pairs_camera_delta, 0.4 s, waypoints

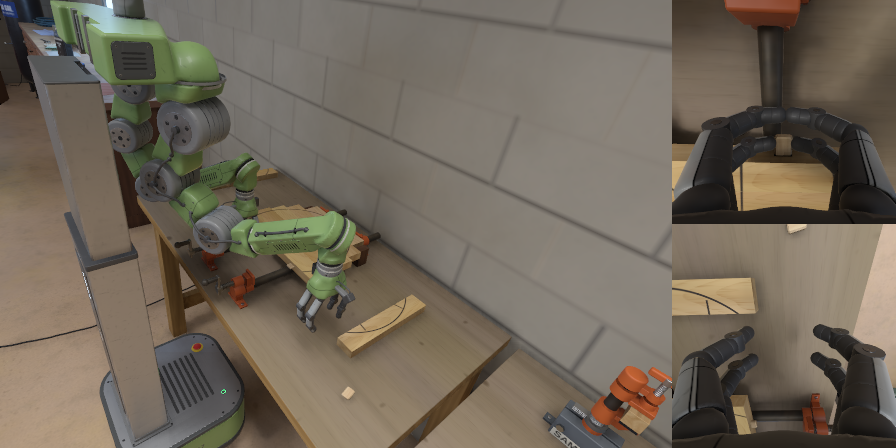R -35 231 935, -13 84 52, -76 25 -60, 65, tips 18 -41 147, 18 41 147, -18 41 146, -18 -40 146. L -317 36 1295, -13 84 52, -64 -47 61, 0, tips 18 8 130, 18 -5 130, -18 -16 131, -18 16 131. Base. Camera 807, 13 -85 -52

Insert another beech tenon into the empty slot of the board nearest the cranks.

R: position x=+0 y=+0 z=+0 grip=+1 thumb thumb_x=+0 thumb_y=+0 thumb_z=+0 index index_x=+0 index_y=+0 index_z=+0 middle middle_x=+0 middle_y=+0 middle_z=+0 ring ring_x=+0 ring_y=+0 ring_z=+0 | L: position x=+1 y=-1 z=+1 thumb thumb_x=+0 thumb_y=-1 thumb_z=+0 index index_x=+0 index_y=+1 index_z=-1 middle middle_x=+0 middle_y=+3 middle_z=-1 ring ring_x=+0 ring_y=-3 ring_z=-1 | base forward=+0 left=+0 turn_left=+0.0
